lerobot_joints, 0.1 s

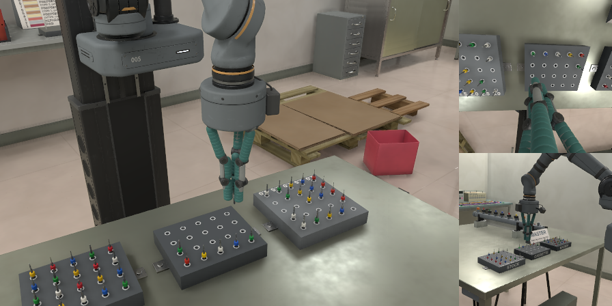R joints 25 -26 46 95 -11 46 -49, 606 -58 100, -1 0 -100, 61 -79 -1, 6. Torso joints 795. Camera 1087 -406 484, -73 51 -46, 58 81 -1
{"j1.pos": 25.2, "j2.pos": -26.3, "j3.pos": 46.5, "j4.pos": 94.6, "j5.pos": -11.4, "j6.pos": 45.6, "j7.pos": -48.9, "grip.pos": 4, "t1.pos": 794.8}

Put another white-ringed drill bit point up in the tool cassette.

{"j1.pos": 27.9, "j2.pos": -23.6, "j3.pos": 48.2, "j4.pos": 91.4, "j5.pos": -12.3, "j6.pos": 47.2, "j7.pos": -54.4, "grip.pos": 0, "t1.pos": 794.7}
